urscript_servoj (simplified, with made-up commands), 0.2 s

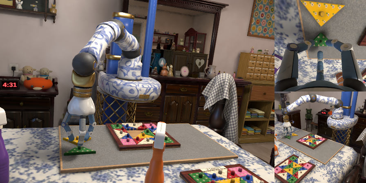R joints 35 70 5 49 -5 61 -90, 589 -342 59, 0 -1 -100, 50 87 -1, 36, tips 0 -26 147, 22 13 146, -22 13 147. Torso joints 469. Base. Camera 1337 -452 388, -91 37 -20, 35 93 10
servoj([0.6037, 1.2233, 0.0803, 0.8596, -0.0954, 1.0577, -1.5755])
rq_move(191)
set_thumb([0.000, -0.026, 0.147])
set_index([0.022, 0.013, 0.146])
set_middle([-0.022, 0.013, 0.147])
set_torso([0.469])
set_base([0.000, 0.000, 0.0000])

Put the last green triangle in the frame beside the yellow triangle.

servoj([0.6031, 1.2284, 0.0800, 0.8682, -0.0960, 1.0439, -1.5739])
rq_move(197)
set_thumb([0.000, -0.022, 0.147])
set_index([0.020, 0.012, 0.146])
set_middle([-0.019, 0.011, 0.147])
set_base([0.000, 0.000, -0.0002])
